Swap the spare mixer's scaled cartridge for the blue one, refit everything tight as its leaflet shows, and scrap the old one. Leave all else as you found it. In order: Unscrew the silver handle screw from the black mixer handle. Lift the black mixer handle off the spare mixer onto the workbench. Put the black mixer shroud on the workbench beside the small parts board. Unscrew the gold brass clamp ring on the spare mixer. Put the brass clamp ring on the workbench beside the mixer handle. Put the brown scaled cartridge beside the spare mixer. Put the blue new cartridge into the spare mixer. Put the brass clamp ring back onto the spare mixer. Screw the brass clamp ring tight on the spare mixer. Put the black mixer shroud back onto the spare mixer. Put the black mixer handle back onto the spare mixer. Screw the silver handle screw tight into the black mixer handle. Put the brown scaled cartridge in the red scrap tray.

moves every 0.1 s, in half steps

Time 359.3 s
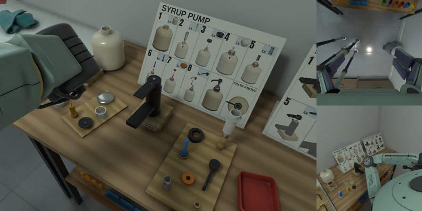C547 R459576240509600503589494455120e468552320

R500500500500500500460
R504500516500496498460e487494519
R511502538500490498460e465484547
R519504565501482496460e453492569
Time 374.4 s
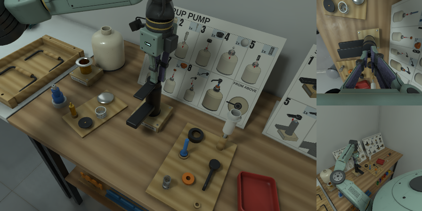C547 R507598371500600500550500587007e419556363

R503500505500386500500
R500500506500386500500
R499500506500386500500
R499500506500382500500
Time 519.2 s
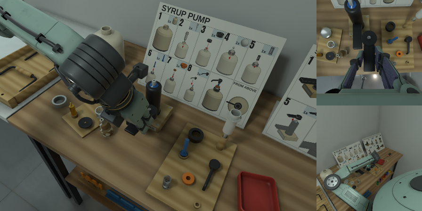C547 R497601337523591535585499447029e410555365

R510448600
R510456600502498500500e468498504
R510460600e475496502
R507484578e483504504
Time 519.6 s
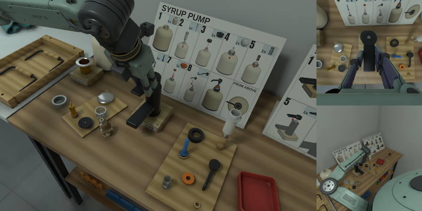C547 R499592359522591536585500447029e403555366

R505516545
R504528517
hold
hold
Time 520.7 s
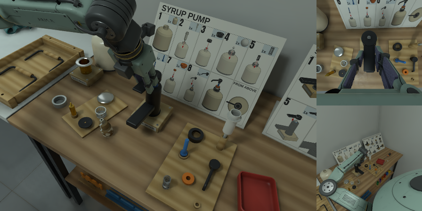C547 R500596362522590536585500447029e401558368

R499504498
R499506498
R500508500
R500510500
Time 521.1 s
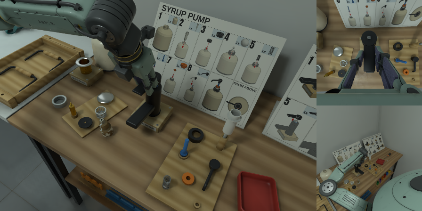C547 R500598362523590536585500447029e401558368

R500508500
R500508500
R500508500
R500510500
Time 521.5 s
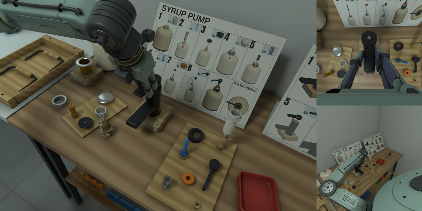C547 R500600362522590536585500447029e401559368

R498510500
R498508500
R500508500
R500508500
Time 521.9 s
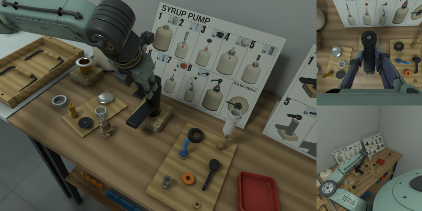C547 R500601362523590537585500447029e401560369

R500500500500500500500
R500496500498500501500
hold
hold
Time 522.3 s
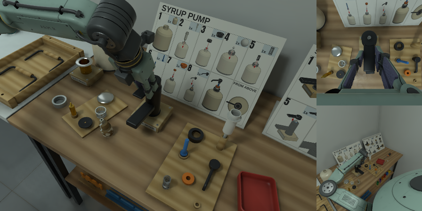C547 R500600362523590536585500447029e401560369

hold
hold
R500498500500500500515
R500498500500500500509
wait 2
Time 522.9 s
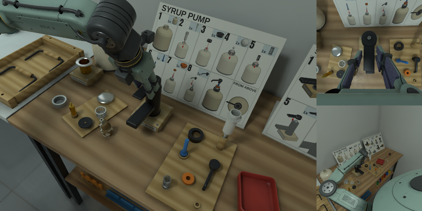C547 R500600362523590536585500447038e401560368

R500496500
R500478500
R500456500499496498500
R501458502488466489500
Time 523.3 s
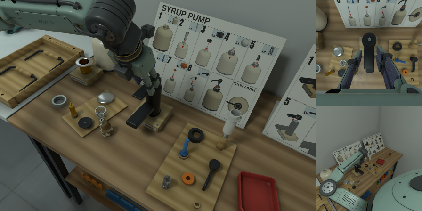C547 R500595362523590536586499448038e402558368

R500474506479434478500e507488496
R504488509475418475500e507490496
R504496509474410473500e509496498
R504500507473410475500e508500500
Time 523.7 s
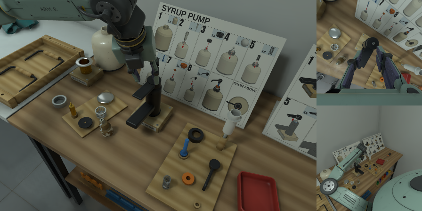C547 R500591364520593532597477506038e403556367

R502500507473408475500
R502500507475406475500e509496498
R504500507477406478500
R504500507476406479500e509494496
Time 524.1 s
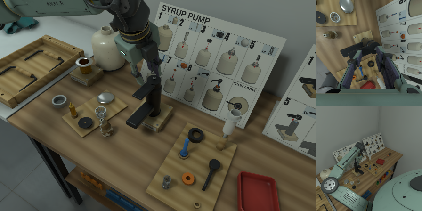C547 R501591365516595526563470571038e405556367

R504502509478406480500
R504500509478406482500e507492496
R504498507479404484500e507490496
R502498507481402485500
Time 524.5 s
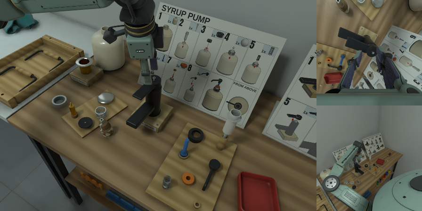C547 R502591367512597520496480598038e407554366

R502500507481402485500e507492496
R504500509483404487500
R504500507482404489500e510488492
R504500507484404490500
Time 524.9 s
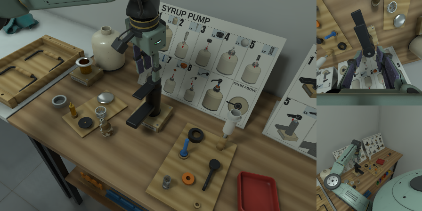C547 R503592369508599514428496570038e410553364

R502498509485404492500e508488494
R502500509485402494500e510486492
R504500507487402495500e513498497
R504500507489402495500e518512503
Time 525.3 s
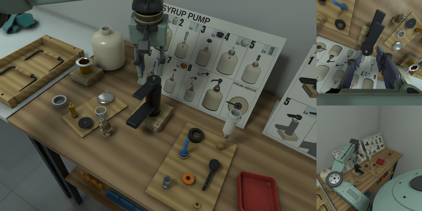C547 R503591370505600508400505503038e412551363

R504500509488400497500
R504500507490400499500
R502500507489402501500e513488491
R502506507491414502500
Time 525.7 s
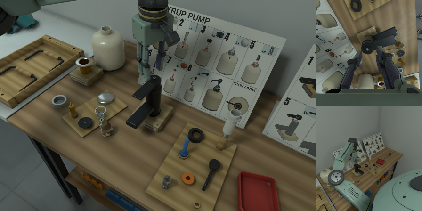C547 R504591372501600502425502433038e416551362

R502514507495430503500
R501526502498458501500
R500532500500484500500
R500520502
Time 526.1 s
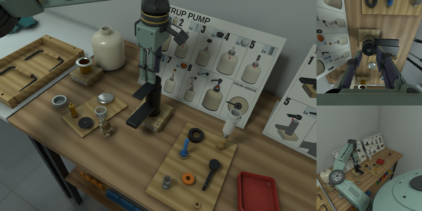C547 R504596373500600500452500412038e416552363

R500506500
hold
R500500500
hold
hold
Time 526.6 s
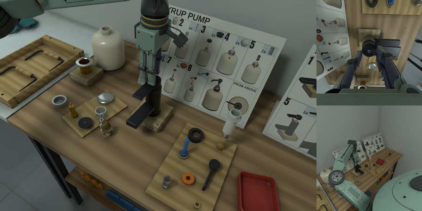C547 R504597373500600500452500412038e416553363

hold
R500500500500500500462
hold
hold
hold
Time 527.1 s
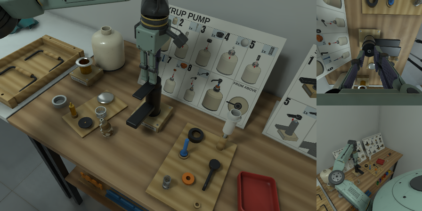C547 R504597373500600500452500412021e416553363

hold
hold
hold
hold
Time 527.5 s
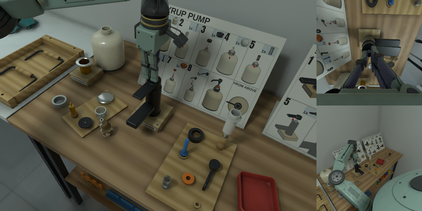C547 R504597373500600500452500412008e416553363

hold
hold
R502500500500522500500e500500500
R504502501500568500500
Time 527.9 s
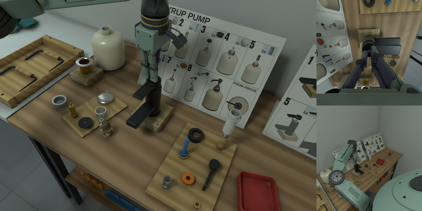C547 R504597373500600500441500419008e416553363

R505504503500602500500e509520506
R506504501498616500500
R506504501500616500500e509520506
R506504500500616500500
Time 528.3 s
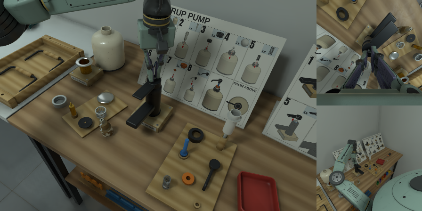C547 R506597374500600500400500492008e418557364

R507504498500618500500e511518505
R505504495500618502500
R505504495500616500500e512514503
R503504495500616500500
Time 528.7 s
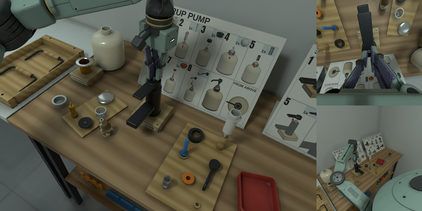C547 R507597373500600501431500573008e420560365

R502504492500618500500
R502504492500614502500e505514503
R500504492500618502500e504506501
R498504493500618502500e496492499
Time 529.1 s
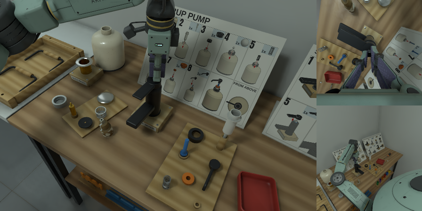C547 R508597372500600501512499599008e421563366

R498504493500616502500e494492500
R495504495500618502500
R495504495500618502500e497512505
R493504496498614500500e489492501
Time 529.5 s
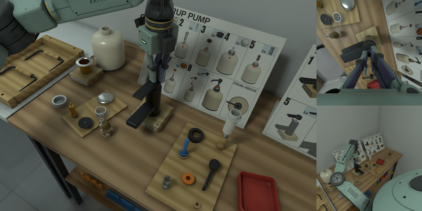C547 R507597371500600501585499553008e421563366

R492504498498616500500e489492501
R494504500500616502500e495506503
R494504500500616502500e499512504
R493504502500614500500e494492500
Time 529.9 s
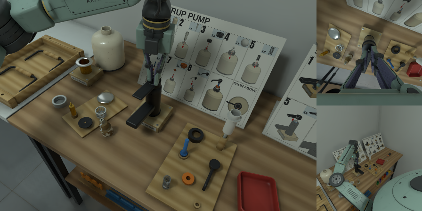C547 R505597370500600500595500468008e419563366

R495504505500616500500
R495504505500614500500e497510505
R497504503500592500500
R500504502500546500500
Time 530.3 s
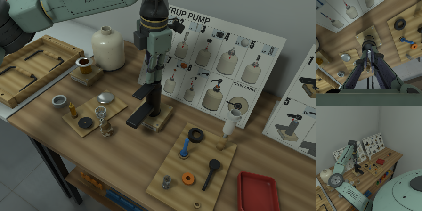C547 R504597371500600500548500412008e418564367

R500504500500514500500
hold
hold
R500500500500500500500
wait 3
R500500500500500500514
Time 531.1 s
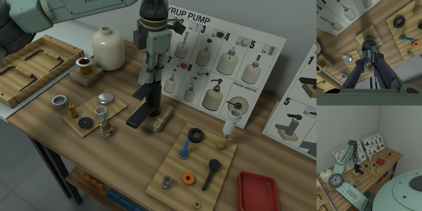C547 R504597371500600500546500411008e418564367

R500500500500500500508
hold
hold
R502498500500484500500
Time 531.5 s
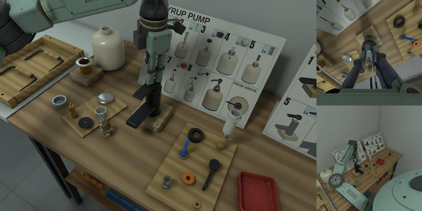C547 R504597371500600500546500411016e418564367

R504500499500440500500
R505502495500400500500e501486496
R505502495500386500500
R505500497500386500500e501480494
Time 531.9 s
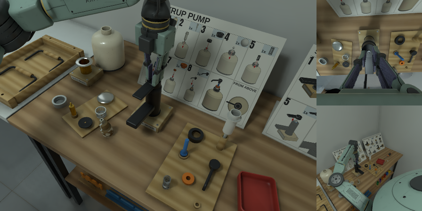C547 R505598371500600500589500455016e419562366

R506500500498384500500
R506500501500382500500e502480492
R506500501500384500500
R506500501500384500500e502480492
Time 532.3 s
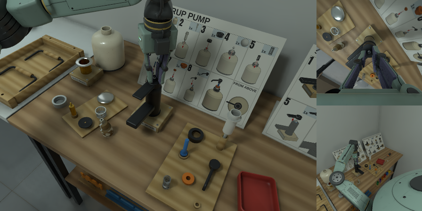C547 R506598371500600500591500541016e419558365

R505500503500384500500
R505500505500382500500e501478490
R503500505500382500500
R500500506500382500500e498478491
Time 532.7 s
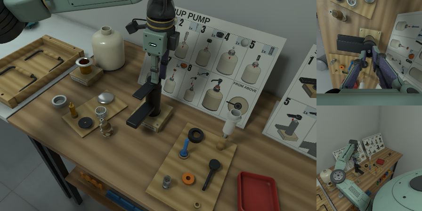C547 R507598372500600500526500597016e419554363

R500500506500384498500
R498500508500386500500e498502501
R496500507500386500500e500502502
R497500505500382500500e498500501
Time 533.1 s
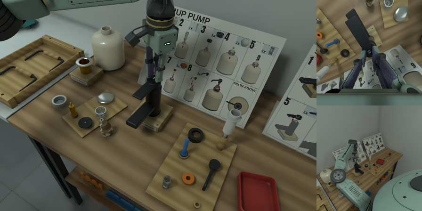C547 R507598373500600500442500582016e419552362

R495498503500384500500
R495500503500384500500
R493500502500384500500e495506505
R494500500500386500500
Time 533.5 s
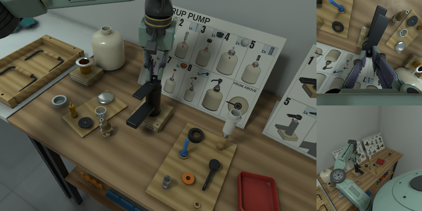C547 R506598374500600500400500507016e418552362

R494502499500384500500
R495500497500384500500e493502502
R495500497500386500500
R495502497500398500500
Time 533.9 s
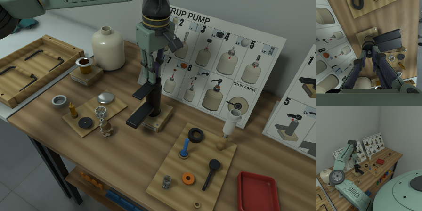C547 R505598373500600500432500427016e417552363

R499502498500444500500
R500500498500482500500
hold
R500502500
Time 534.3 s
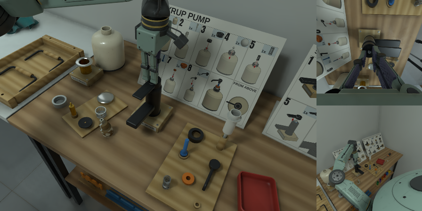C547 R505598373500600500452500412016e416551362

hold
hold
hold
hold
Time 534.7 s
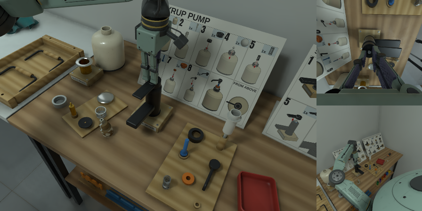C547 R505598373500600500452500412016e416551362

R500502500500500500484
hold
hold
hold
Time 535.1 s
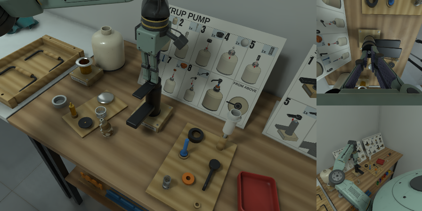C547 R505598373500600500452500412009e416551362

hold
hold
R500500500500514500500
R501498502500558500500e503506503
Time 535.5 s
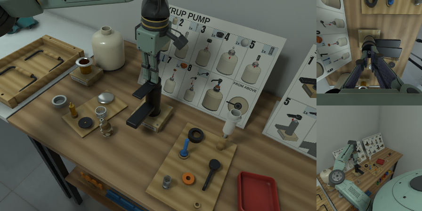C547 R505598373500600500449500414008e416552363

R503498503500598500500
R505498503500612500500e509520506
R505498503500614500500
R506498501500616500500e509520506
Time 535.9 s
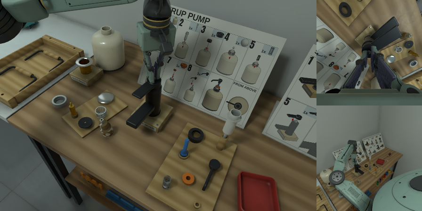C547 R505598374500600500403500478008e418556364

R506498500500616500500
R507498498500616500500e510516502
R507498498500616500500
R505498495500616500500e507514504
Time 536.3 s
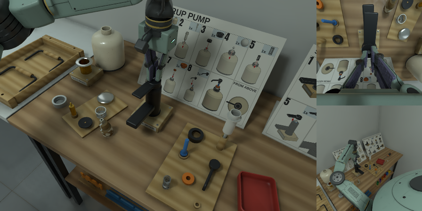C547 R507598373500600500421499561008e420560365

R505498495500616500500
R503498495500614500500e505512503
R501498494498616500500
R501498494500616500500e503512503
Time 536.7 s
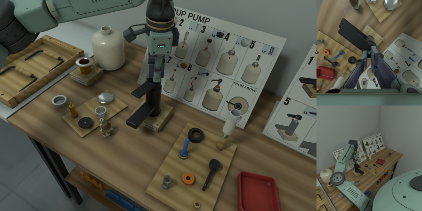C547 R507598372500600500497500600008e421564366

R500498494500616500500e497488497
R498500493500614500500e492486498
R497500495500616500500
R495500495500616500500e499510504
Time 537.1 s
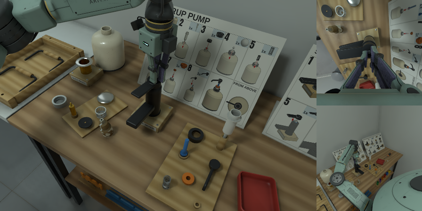C547 R507598371500600500575500566008e420563366

R495500497500618500500e492490500
R494500499500618500500e490488499
R494500499500614500500
R494500500500618500500e499512506
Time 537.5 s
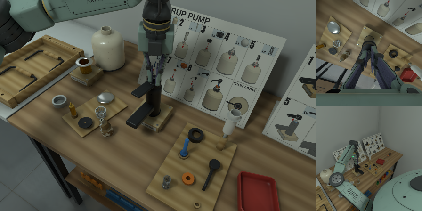C547 R506598371500600500599500484008e419563366

R496500501500618500500e492492500
R495500503500616500500e492488498
R497500503500602500500
R498500501500556500500
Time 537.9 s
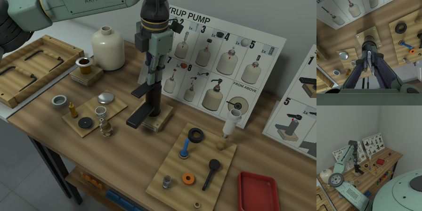C547 R505598371500600500553500415008e418563366

R500500500500518500500
hold
hold
hold
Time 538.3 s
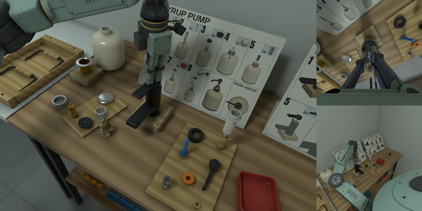C547 R504598371500600500546500411007e418564367

R500500500498500500514
R500500500498500500508
R500500500500500500500
hold
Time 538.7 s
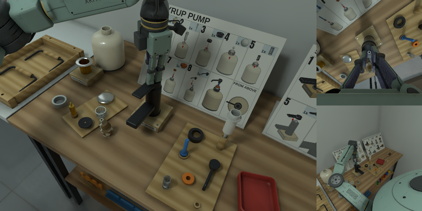C547 R505598371500600500546500411015e418564367

R500500500500484500500
R502500499500440500500e497486497
R503500497500402500500
R505500495500386500500e500480494
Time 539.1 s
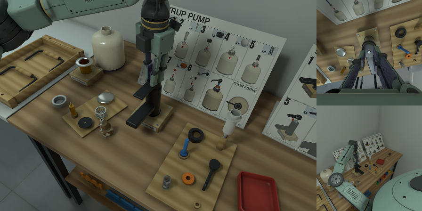C547 R505598371500600500577500436018e418562366

R507500498500382500500
R506498500500382500500e502478492
R506500501500386500500
R506498501500386500500e502478490
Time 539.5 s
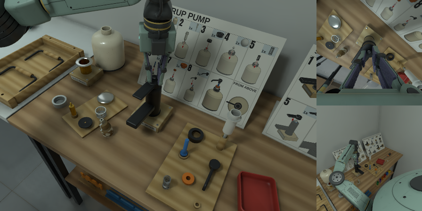C547 R506598371500600500598500520016e418557364

R506500501500384500500
R505498503500384500500e501478490
R503500505500386500500
R503498505500386498500
